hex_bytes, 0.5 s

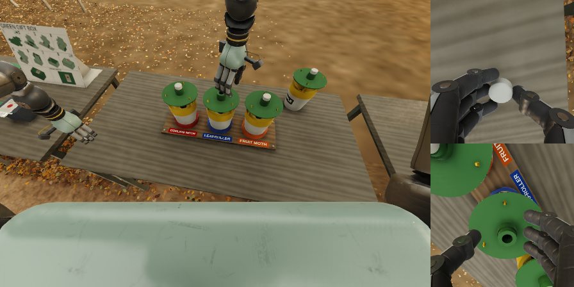R 60 353 449, 0 100 0, -64 0 -77, 53, tips 0 -36 145, 23 35 147, 0 34 147, -23 35 146. L -592 563 358, 0 100 0, -86 0 50, 24, tips 0 20 144, 23 -13 145, 0 -22 147, -23 -12 145. Base. Head 0 60. Camera 626, 0 87 50, 100 0 0

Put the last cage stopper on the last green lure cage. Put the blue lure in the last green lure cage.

D0F7517F980080080094180080080080080080080080080080080080055F4EE40780B8107FFED9800800800800800800800800800800800800800800800800800
